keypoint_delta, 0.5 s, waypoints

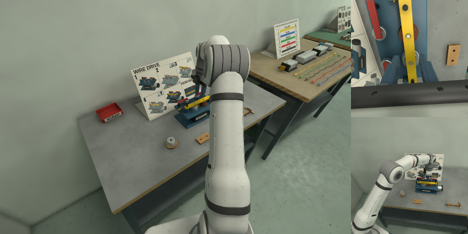R 130 520 733, 0 100 0, 56 0 -83, 34. Base. Camera 696, 0 69 73, 100 0 0

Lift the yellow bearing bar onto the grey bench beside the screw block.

R500545498499499503500500503
